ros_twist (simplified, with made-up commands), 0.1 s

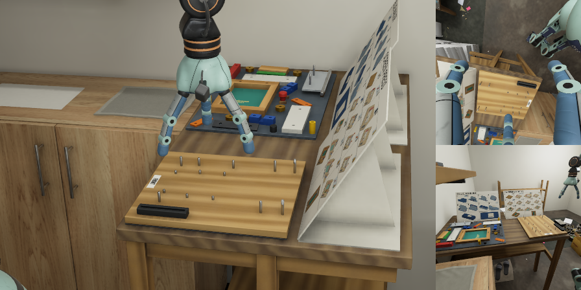R 279 -306 253, 0 0 -100, 0 100 0, 142, tips 0 -82 147, 71 41 147, -71 41 147. Base. Camera -681 -904 766, 78 47 -42, 50 -86 -3

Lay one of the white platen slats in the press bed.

twist: {linear: {x: 0.000, y: 0.000, z: 0.000}, angular: {x: 0.00, y: 0.00, z: 0.00}}
gripper: {position: 0.142}
thumb: {thumb_x: 0.000, thumb_y: 0.000, thumb_z: 0.000}
index: {index_x: 0.000, index_y: 0.000, index_z: 0.000}
middle: {middle_x: 0.000, middle_y: 0.000, middle_z: 0.000}
cmd_vel: {linear: {x: 0.090, y: 0.166}, angular: {z: -0.12}}
